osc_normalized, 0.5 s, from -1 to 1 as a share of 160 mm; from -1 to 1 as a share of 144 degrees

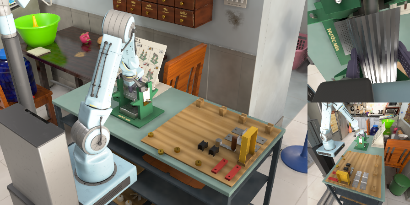R 466 181 151, 27 25 -93, 96 -2 27, 57. Base. Camera -562 -864 955, 64 57 -52, 65 -76 -3

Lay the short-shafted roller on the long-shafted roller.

[-0.003, -0.004, 0.066, 0.001, 0.000, 0.001, -0.72, 0.000, 0.000, 0.000]
